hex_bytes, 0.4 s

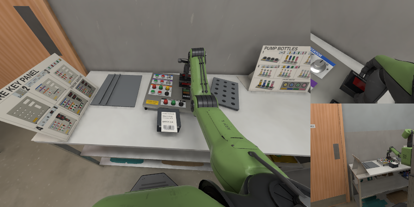R 224 443 650, 3 100 0, 16 -1 99, 43, tips 15 18 124, 23 75 125, 6 76 125, -10 43 56. Base. Camera 535, 0 76 65, 100 0 0

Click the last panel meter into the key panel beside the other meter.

80C7F38CE800800800B50800800800800800800800800800800800800800800800
